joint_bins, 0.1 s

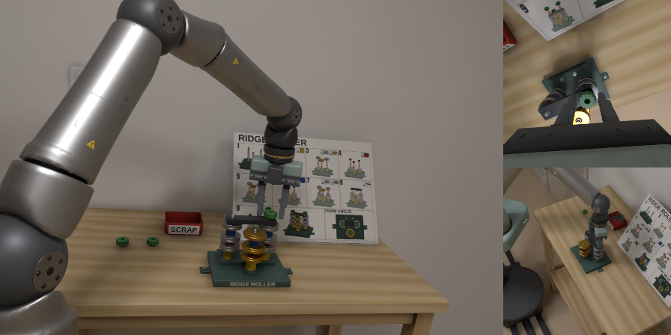R joints -13 32 -22 89 13 61 141, 595 -29 983, 0 0 -100, 45 -89 0, 38. Torso joints 493. Base. Camera -213 -494 1319, 81 53 -25, 57 -81 12

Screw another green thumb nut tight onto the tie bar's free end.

128 125 128 125 126 133 127 111 128 128 128 128
